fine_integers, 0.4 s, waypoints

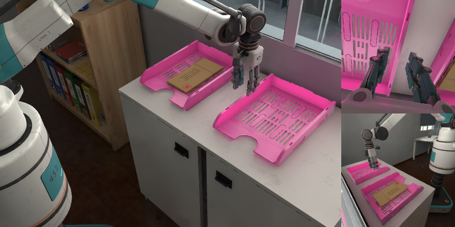R 745 336 107, 0 0 -100, -71 71 0, 46. Camera 565 -680 894, -7 74 -66, 100 2 -8
74502,33593,10673,11983,-29009,-42,4583

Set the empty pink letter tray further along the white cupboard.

74427,33503,3880,11990,-29006,-40,4583
